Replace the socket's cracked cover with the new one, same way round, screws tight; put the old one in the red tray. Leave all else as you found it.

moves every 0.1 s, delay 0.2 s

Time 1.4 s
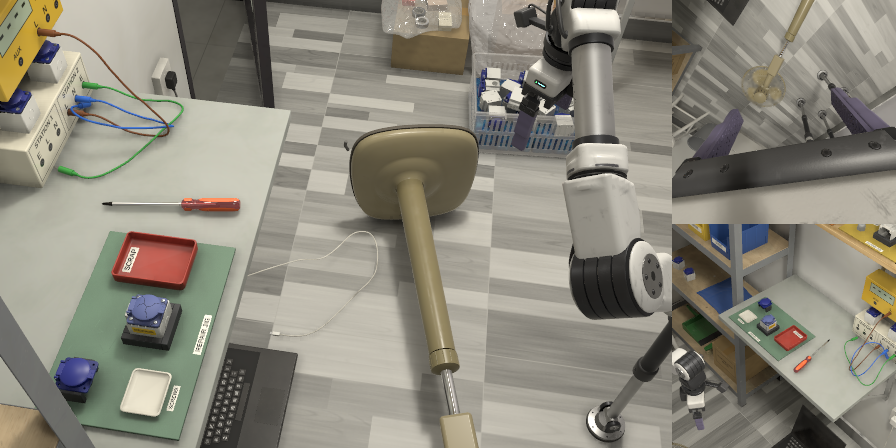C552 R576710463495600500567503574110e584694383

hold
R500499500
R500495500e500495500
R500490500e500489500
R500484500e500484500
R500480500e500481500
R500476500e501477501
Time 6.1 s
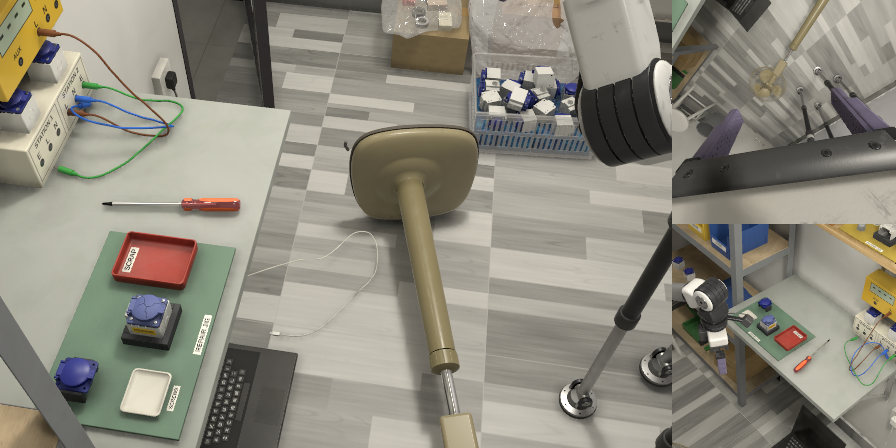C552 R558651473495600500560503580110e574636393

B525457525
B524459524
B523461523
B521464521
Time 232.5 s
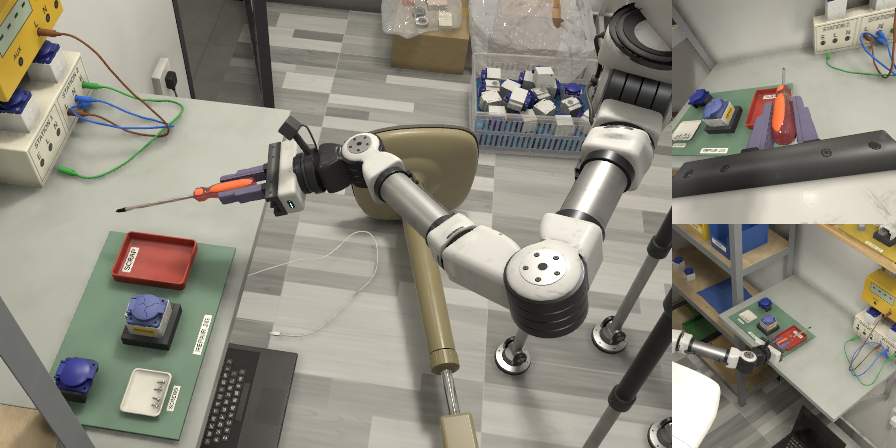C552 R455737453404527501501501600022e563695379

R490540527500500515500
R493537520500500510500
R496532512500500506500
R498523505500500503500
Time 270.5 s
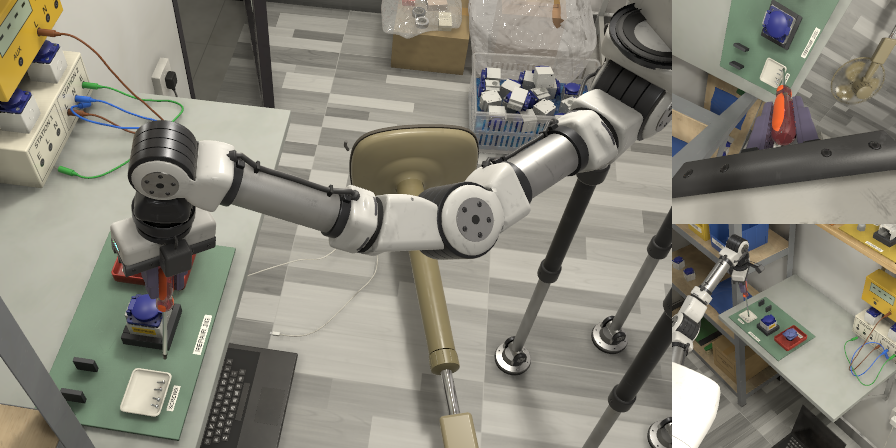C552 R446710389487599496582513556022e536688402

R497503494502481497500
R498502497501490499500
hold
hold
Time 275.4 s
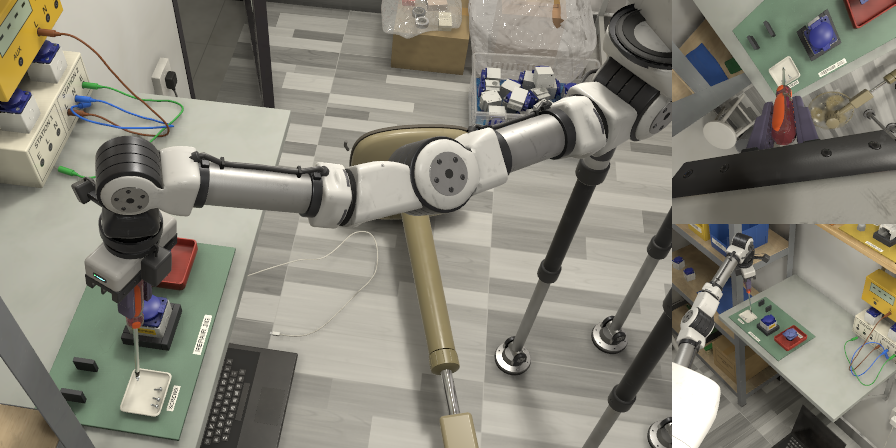C552 R437712385485599493548513587022e529681412

R501485505501497501500
R502474509501495501500
R504468513501494500500
R503471520502491499500
R502480526504489498500
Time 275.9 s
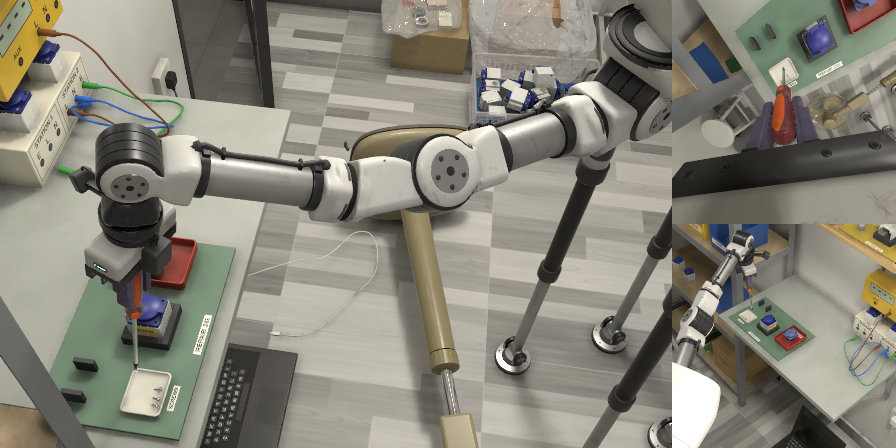C552 R437707387485599493545513589022e529679412

R501492529504488497500
R500501529504489496500
R499507521503492496500
R499507513
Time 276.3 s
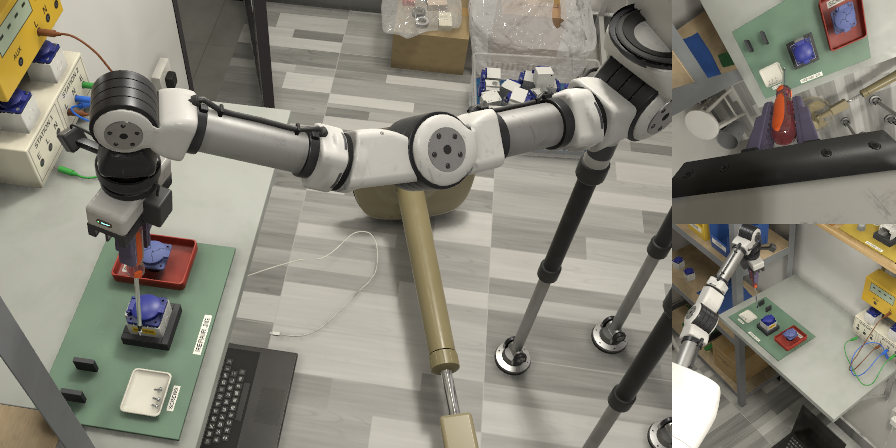C552 R438698397488599495532509594022e528675416

R500504505
R500501501500500500500
hold
hold
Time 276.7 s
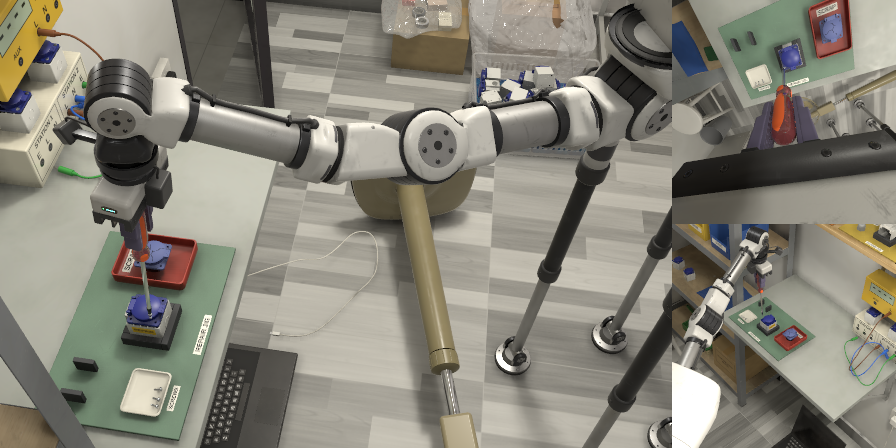C552 R438701403491600497525505597022e526676419

hold
R500500500
R501502500
R502504501
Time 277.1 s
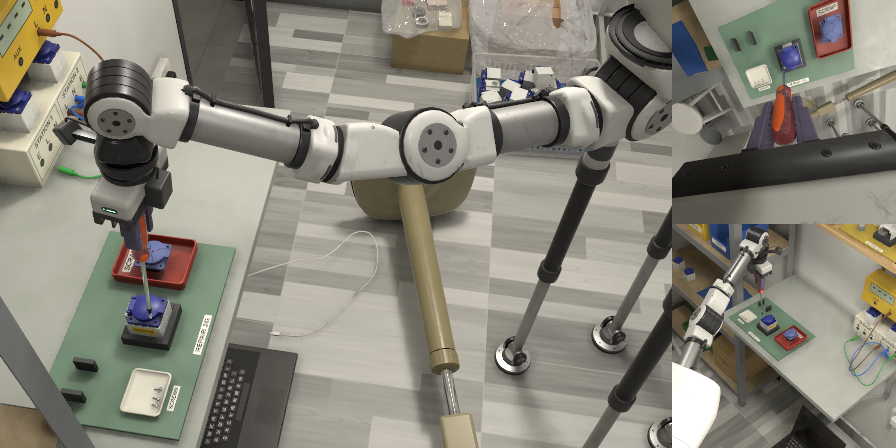C552 R438701403491600497525505597022e526676419

R502506501
R502506501
R502506501
R501505500e502503495
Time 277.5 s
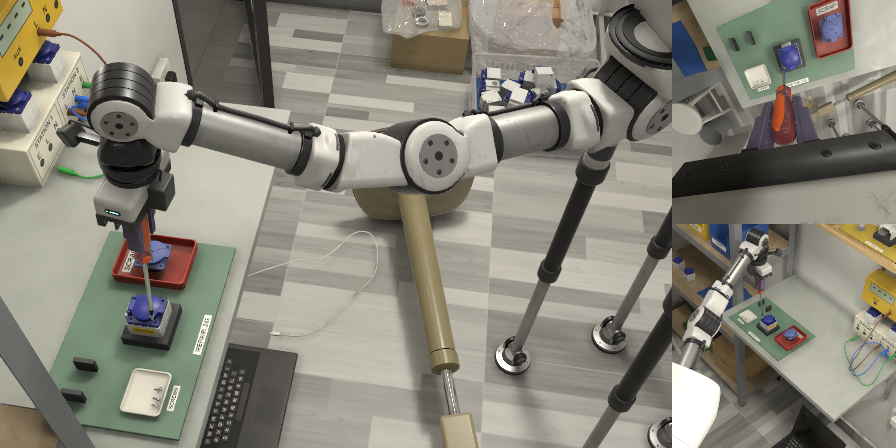C552 R438703403491600497525505597022e526679418

R500505500
R500505500
R499504500
R500500500
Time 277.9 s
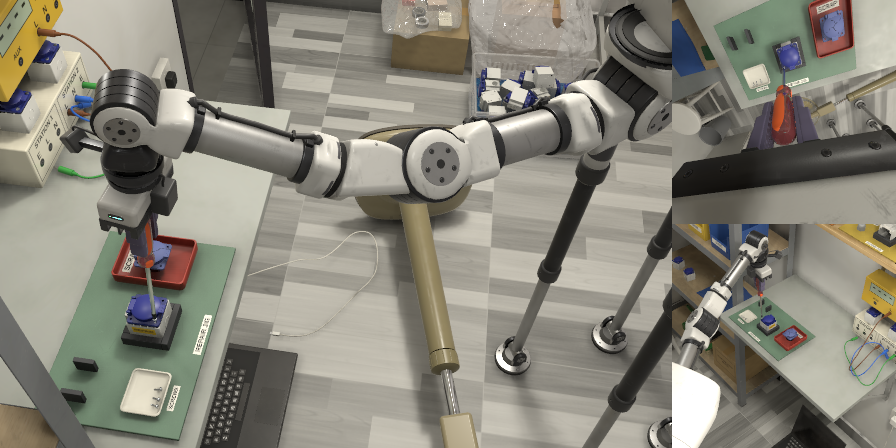C552 R439705404491600497525505597022e527681415

hold
hold
hold
hold
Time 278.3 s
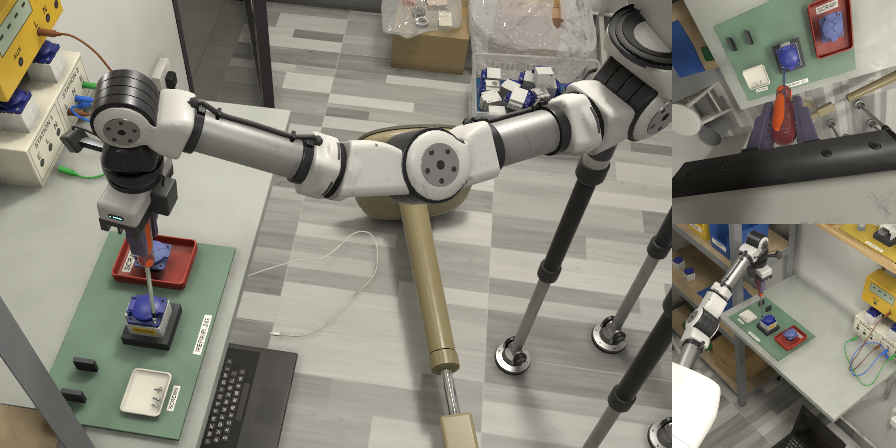C552 R439705404491600497525505597022e527681416

hold
hold
R500493500
R500489500
R500490500
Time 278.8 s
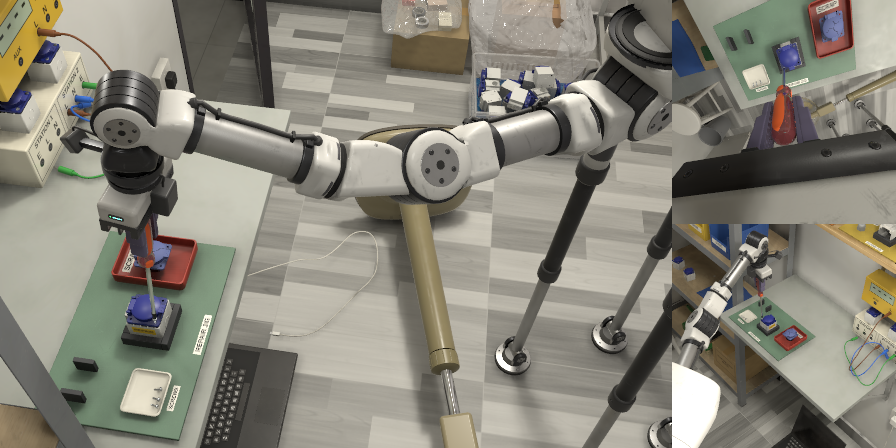C552 R439705404491600497525505597022e527681416

hold
hold
hold
R500501500
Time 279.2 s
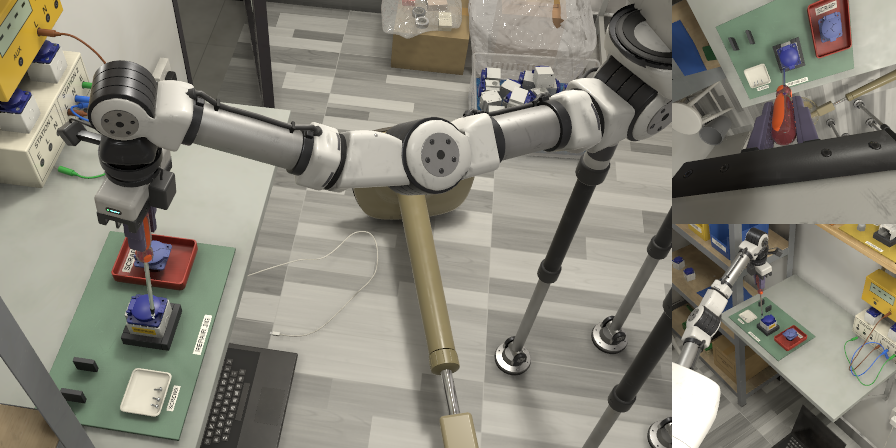C552 R439702403491600497525505597022e527678417

R500503500
R500505500
R500506500
R500506500
R500505500
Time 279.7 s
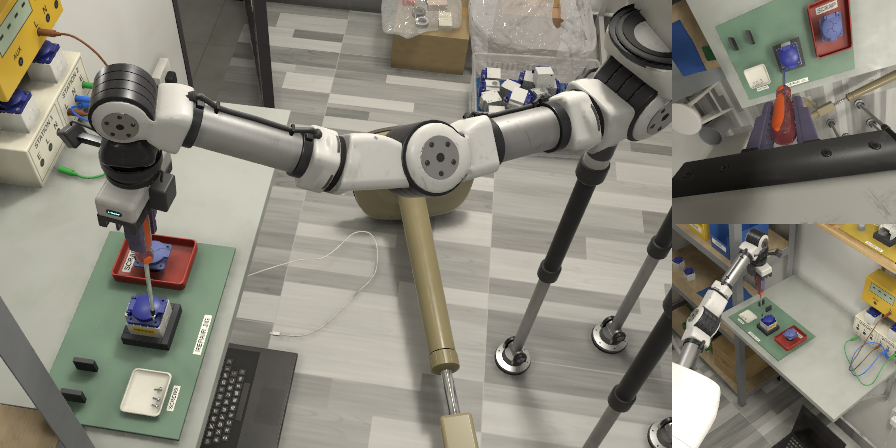C552 R439703403491600497525505597022e527680416

R500504500
R500504499
R500505499
R500504500
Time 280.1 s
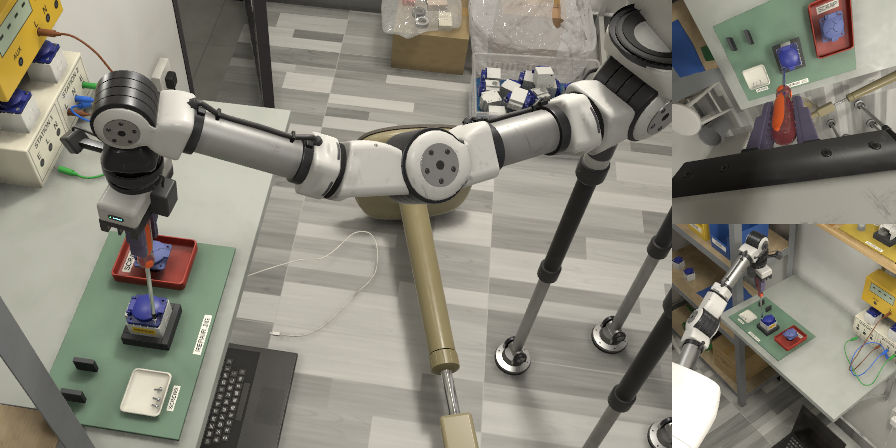C552 R439705404491600497525505597022e527681416

R500500500
hold
hold
hold
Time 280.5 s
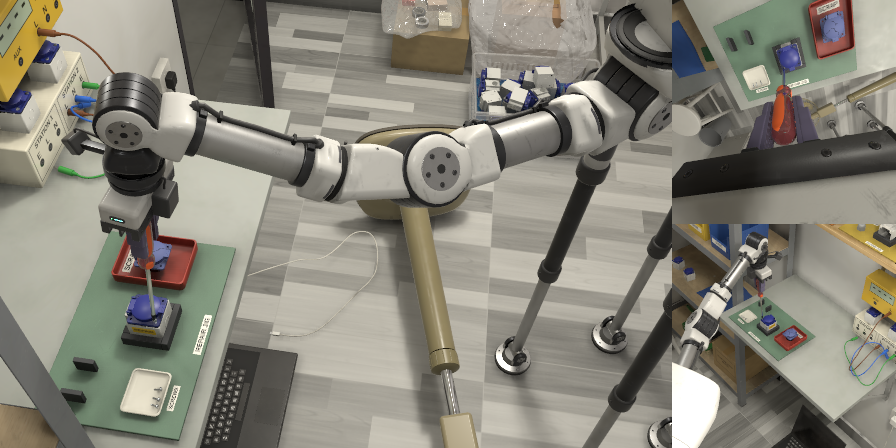C552 R439706403491600497525505597022e527682416

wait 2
R500501500
R500502500
R500504500
R500506500
R499507500
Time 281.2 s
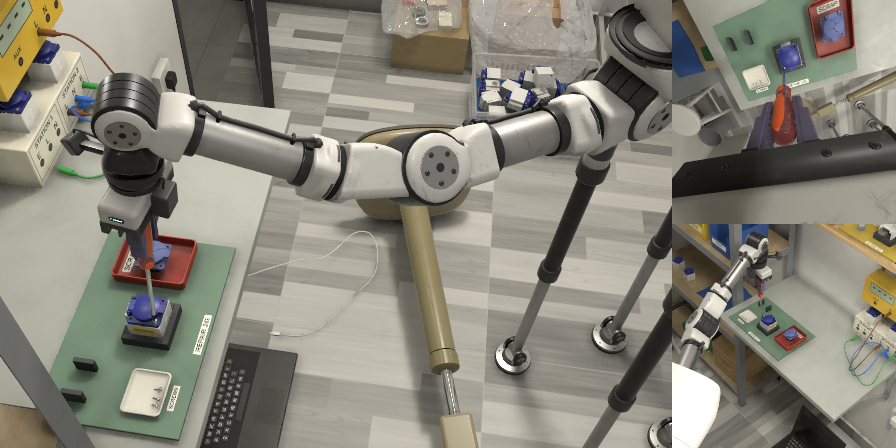C552 R439706404491600497525506597022e527682415

R499509499500503499500
R498510499498522499500
R498510499496543498500
R498510499495555498500
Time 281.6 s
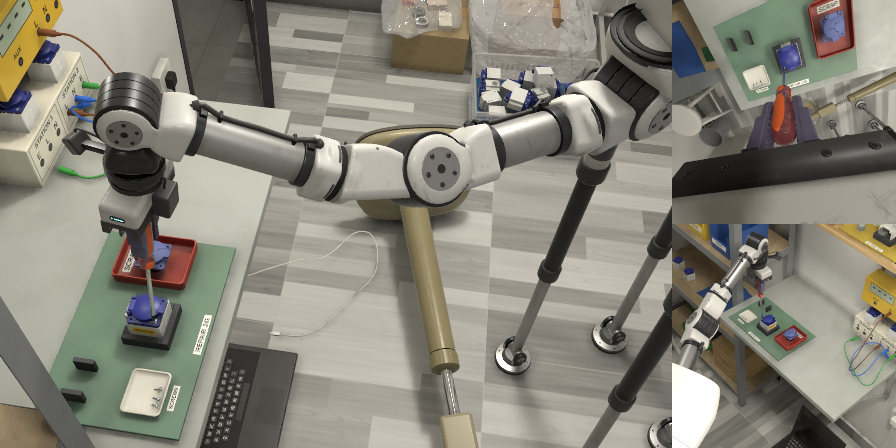C552 R439706404491599496529506595022e527682415

R497509499495557498500
R497509499495558498500
R497510500495558498500e502499498
R498509500495558498500e502499497
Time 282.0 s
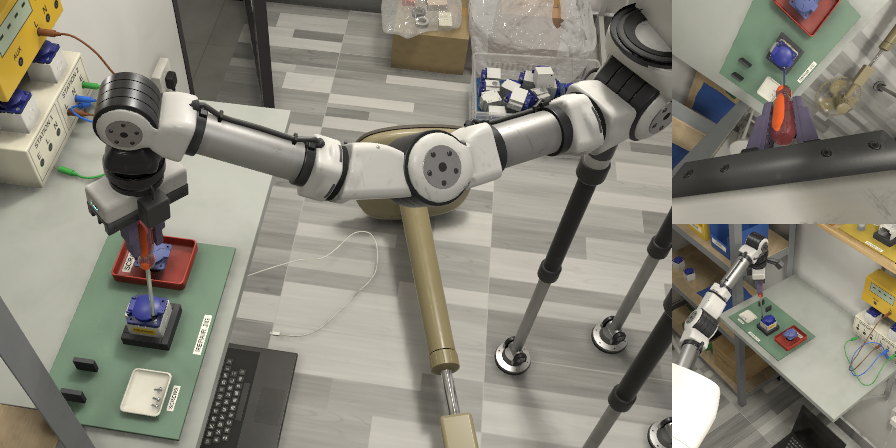C552 R439706403490599496581510557022e527682415

R498509500495558499500e502500495
R498509500495558498500
R498509501495559498500
R498509501495559498500
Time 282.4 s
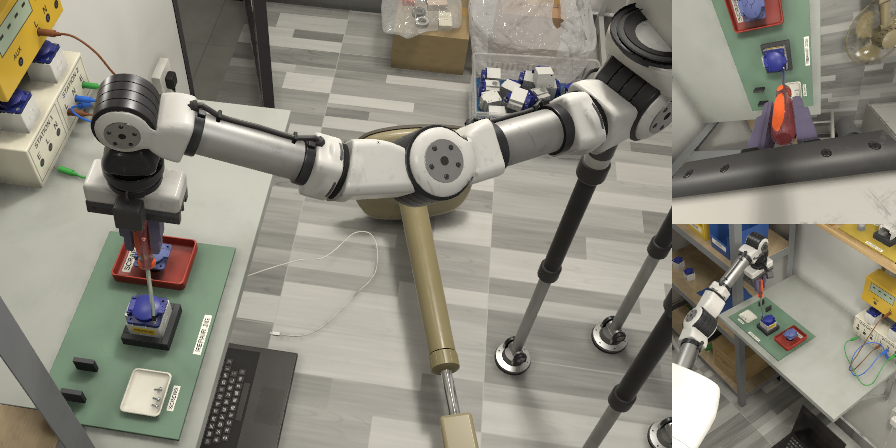C552 R438706403490599496595508470022e528679414

R498509501495559498500
R498509501495559498500
R499509501495559498500
R499509501495559498500e502500497
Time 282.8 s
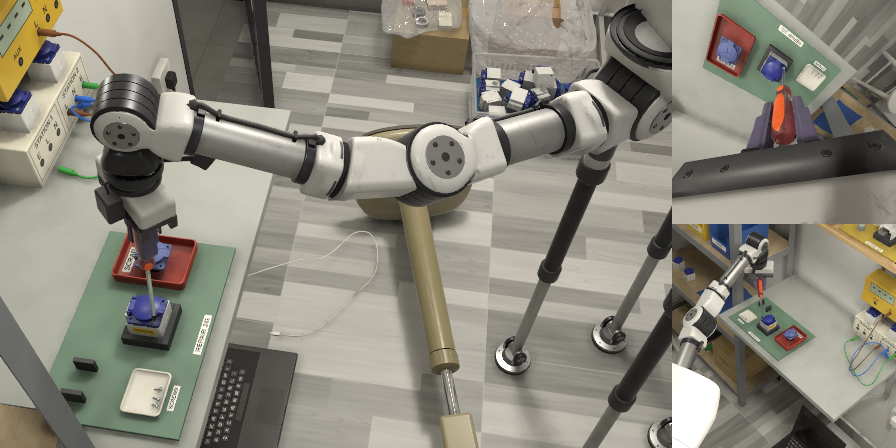C552 R438706403490599496552502415022e528679414

R499509501495558498500e502499497
R499509501495558498500e503499497
R499509501495559498500e501502499
R499509500495559498500e501503499
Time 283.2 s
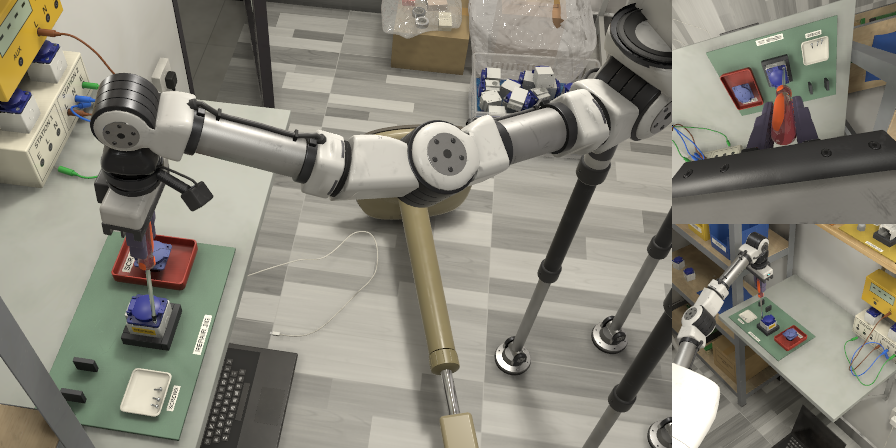C552 R438706404490599497474494404022e529678413

R499509500494559498500e500502499
R499509500494559498500e502502498
R499509500494559498500e502502498
R499509500495559498500
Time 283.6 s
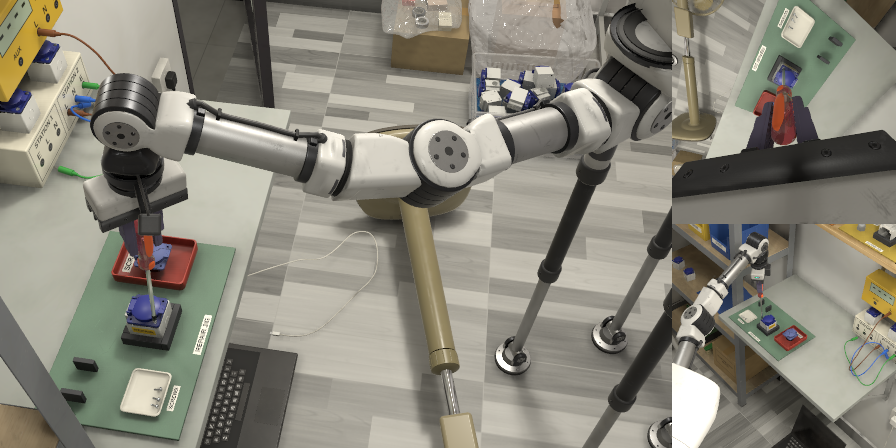C552 R438706404491599497407490463022e529677413

R499509500495558498500
R498509500495558498500
R498509500494559498500
R498509500495559499500
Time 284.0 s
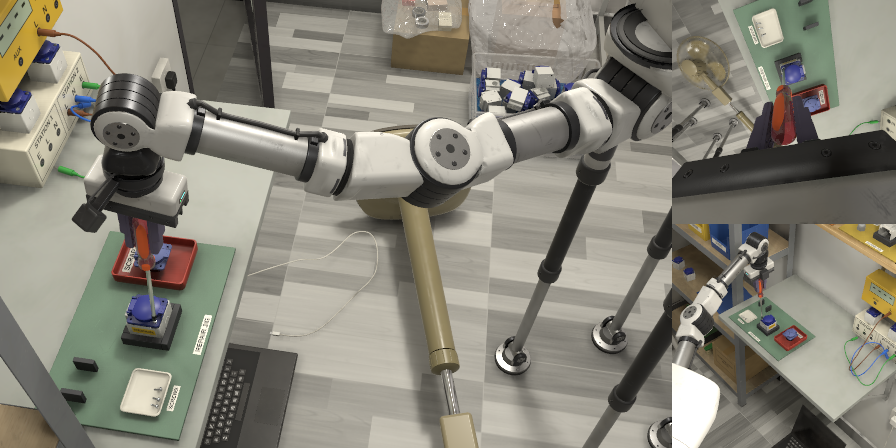C552 R438706404491600497406492533022e529676413

R498509499495555499500
R498509499497536499500e502500497
R498509500499516499500
hold
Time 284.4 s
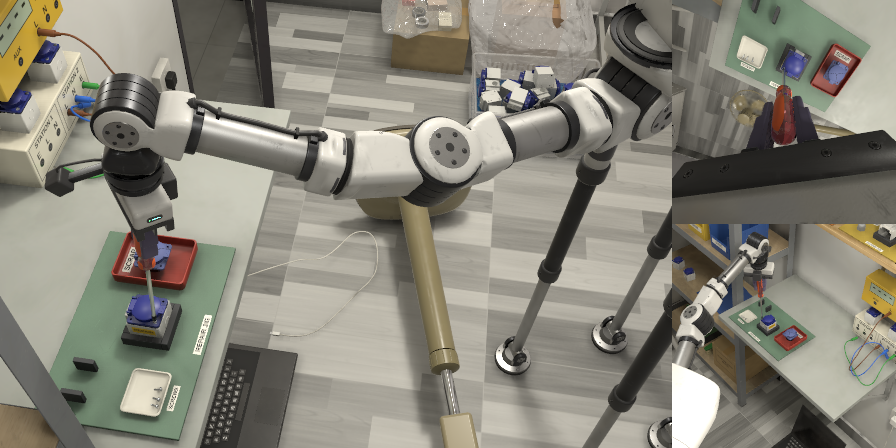C552 R439706404491600496465500594022e529675413

hold
R498504500
R499500500
R499497501
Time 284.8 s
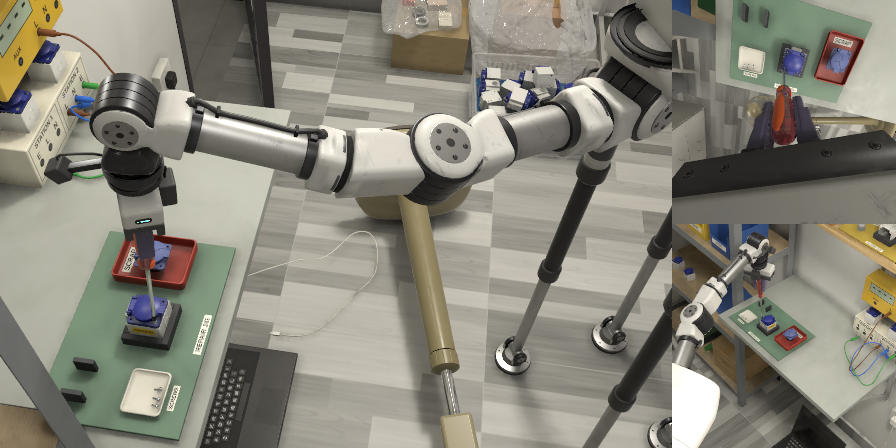C552 R438706404491600496471501596022e530675413

R500495501501497501500
R500495501503478501500
R500498501504457501500
R500500502505446500500
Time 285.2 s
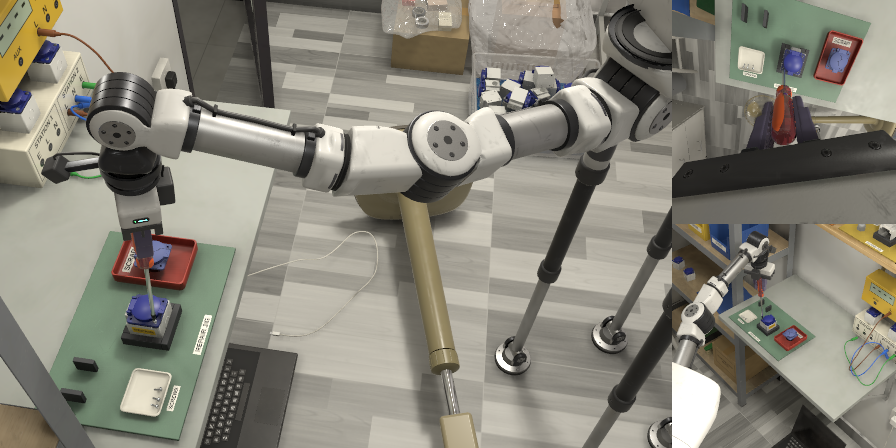C552 R438705404491600497467500594022e529674413

R499500501505443501500
R499500500506443501500
R500500500506443501500e499499500
R500500500506443501500
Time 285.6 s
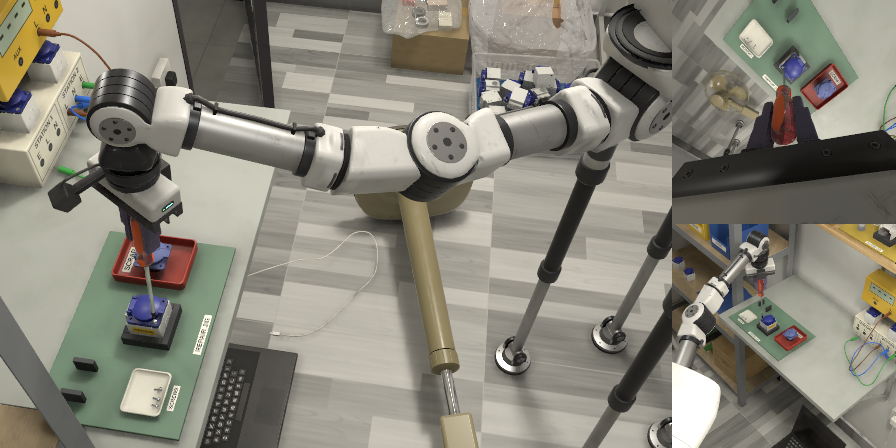C552 R438705404492600497416495554022e529675414

R500499500505443501500
R499500500506444501500
R499500500506444501500
R500500499506443500500
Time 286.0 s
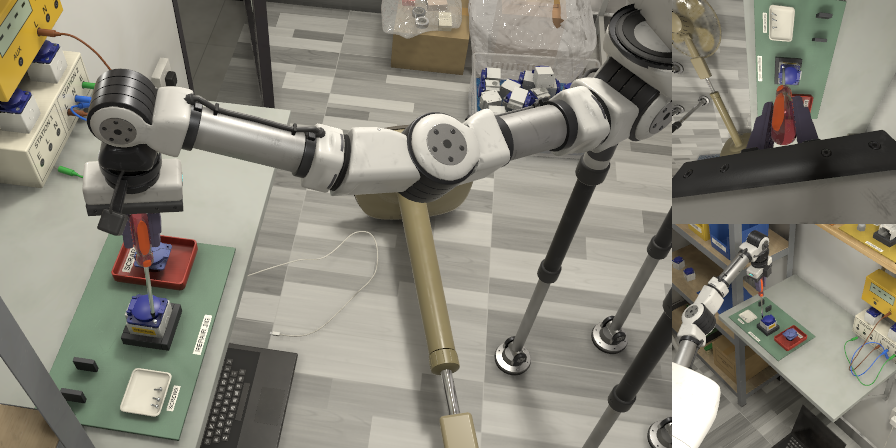C552 R438705404491600497406491466022e528676414

R500500499506443500500e499499503
R499500499505443501500
R500499499505443501500
R500499500506443501500
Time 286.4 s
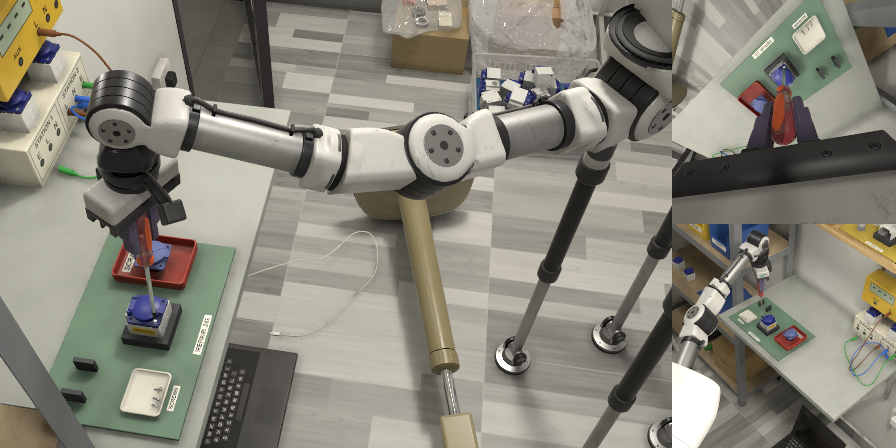C552 R438705404491600498451494413022e528676415

R500500500506443501500
R500501499506443501500e500500499
R501500499506443501500
R501499498506443501500
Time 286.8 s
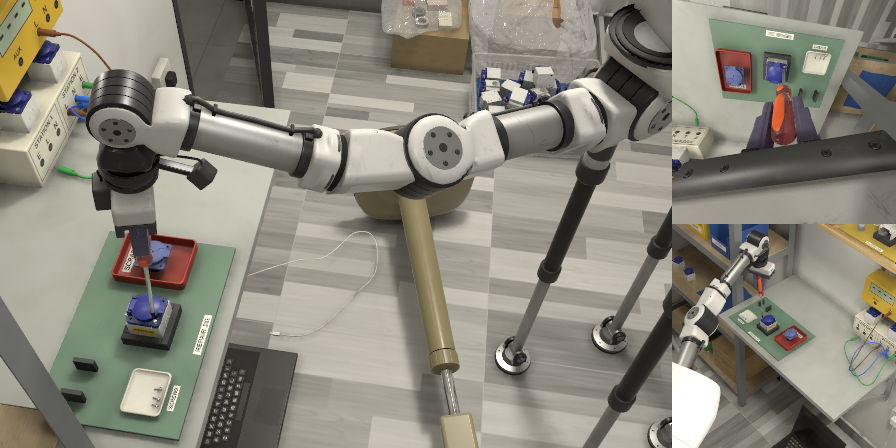C552 R438705404491600497539501408022e528677416

R501500500506443501500
R501501500506443500500
R501500500506444501500
R502499500506444501500e501502497
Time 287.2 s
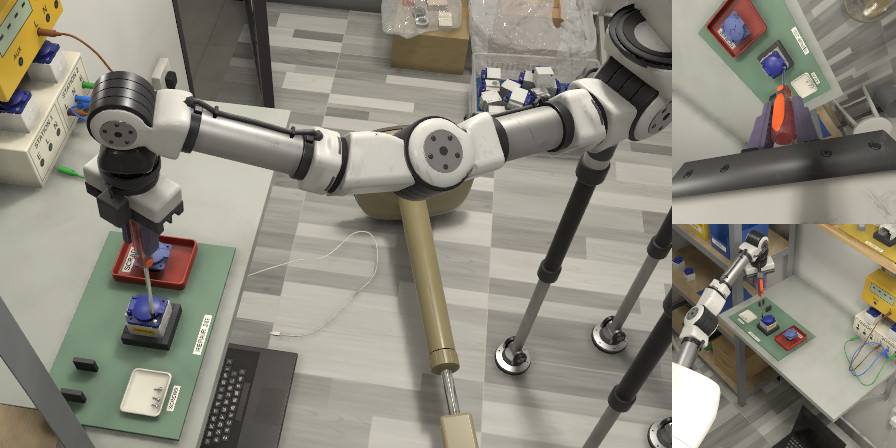C552 R438705403491600497594507465022e527678416

R502500499505447501500
R501500500503465500500
R500500501501486500500
hold
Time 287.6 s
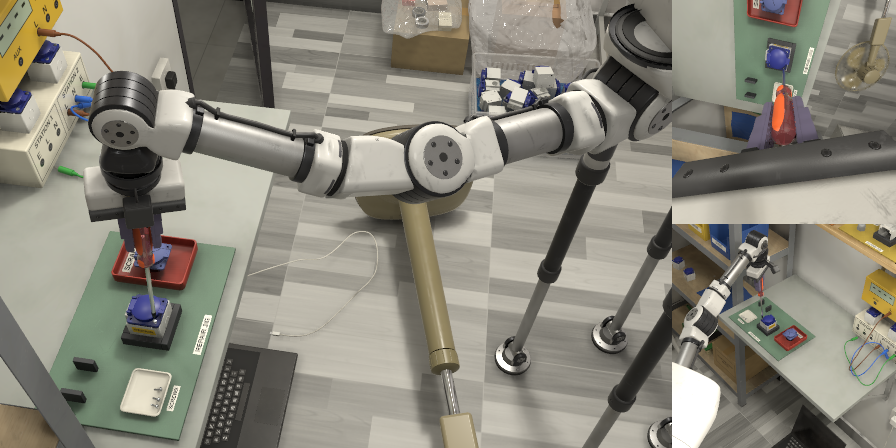C552 R438705403491600497594509533022e528679415

R500500499500500500500
R500500499
hold
hold
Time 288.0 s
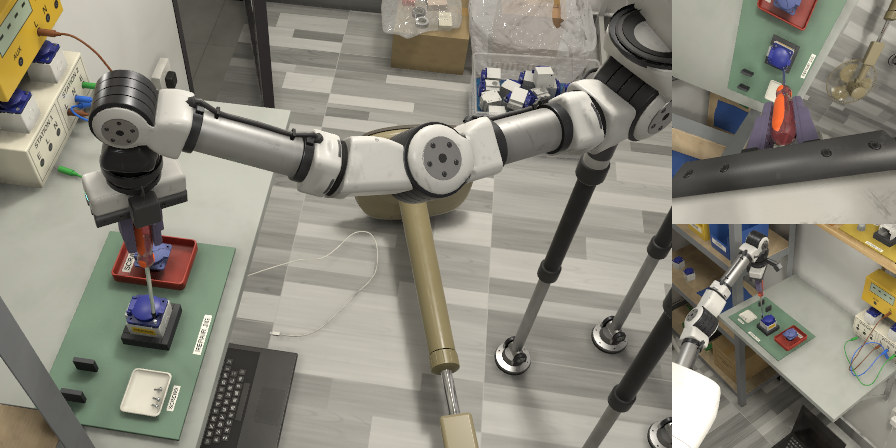C552 R438705403491600497589509545022e527679415

R500500499
R501500498
hold
R500502499
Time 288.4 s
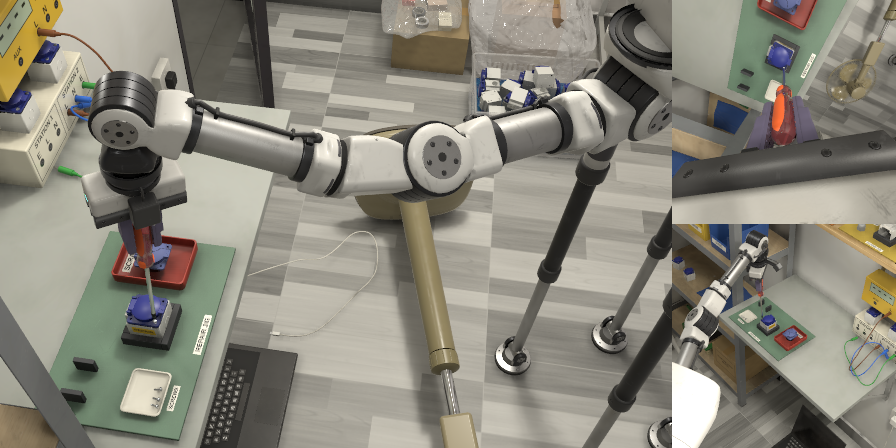C552 R438705403491600497589509544022e527679415

R499504500
R499506500
R499507500
R499509500500503500500
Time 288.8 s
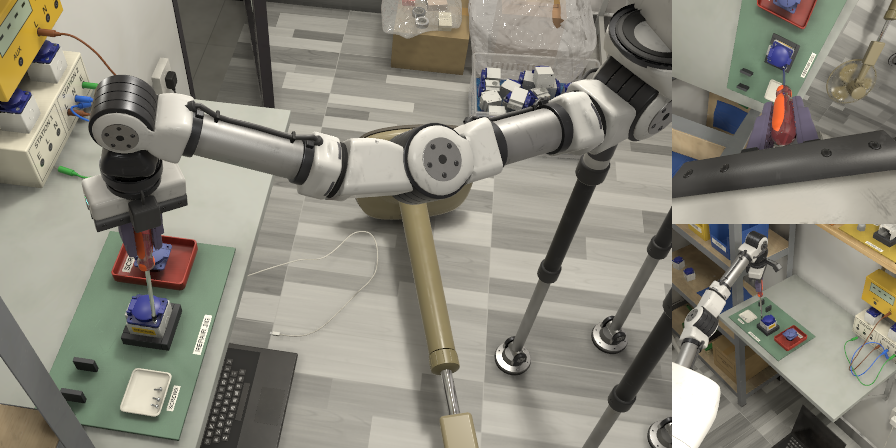C552 R438706403492600497589509544022e527679415

R498509500498522500500
R498508499496543499500
R497508499495555499500
R497508500494558498500
